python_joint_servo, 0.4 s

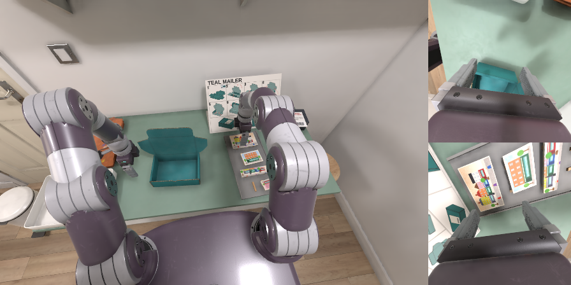R joints 7 35 50 47 0 49 -91, 534 -243 128, -1 0 -100, -99 10 1, 94. L joints 12 49 -1 108 0 24 -101, 457 273 125, 0 0 -100, 100 1 0, 94. Torso joints 751. Base. Head -10 54. Camera 15 -12 837, 57 -10 -81, -17 -98 0
right.servo_j([0.116, 0.604, 0.870, 0.818, 0.003, 0.861, -1.587])
right.gripper.move(0.094)
left.servo_j([0.208, 0.848, -0.021, 1.887, -0.002, 0.426, -1.770])
left.gripper.move(0.094)
torso.move(0.751)
base.move(0.000, 0.000, 0.000)
head.move(-0.173, 0.950)

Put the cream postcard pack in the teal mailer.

right.servo_j([0.175, 0.849, 0.572, 0.811, 0.004, 0.908, -1.762])
left.servo_j([0.217, 0.846, 0.003, 1.868, 0.001, 0.425, -1.920])
torso.move(0.754)
